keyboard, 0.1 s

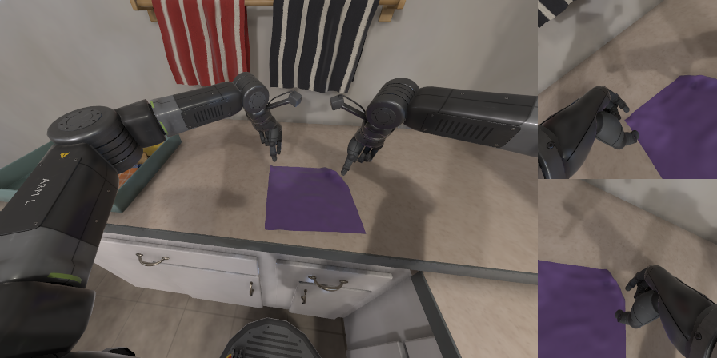R 230 348 412, -21 97 -15, 48 24 85, 27, tips 15 18 125, 15 76 126, 6 43 74, -10 40 66, -22 39 59. L 24 352 484, 14 96 -26, -26 -22 -94, 26, tips 14 -19 124, 15 -75 126, 6 -43 74, -10 -40 66, -22 -39 60. Base. Head 8 42. Camera 430, 0 69 72, 100 1 0

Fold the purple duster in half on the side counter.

R> s5 i1 q3 L> d1 r1 w1 i1 e2 j1 z2 index 0 -1 1
